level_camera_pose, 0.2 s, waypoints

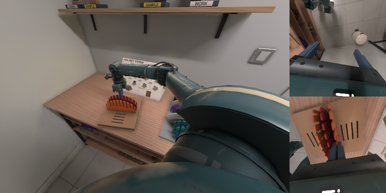R -164 453 538, 0 100 0, 15 0 99, 3. L -405 126 -147, -1 100 1, -71 0 -71, 110. Base. Head -45 41. Camera 584, 0 65 76, 100 0 0
R459613385500600500515500599003 L399532213499600501429500429110 B500500500 E500500

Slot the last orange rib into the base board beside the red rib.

R459613385499600500515500599000 L399532214499600500429500429110
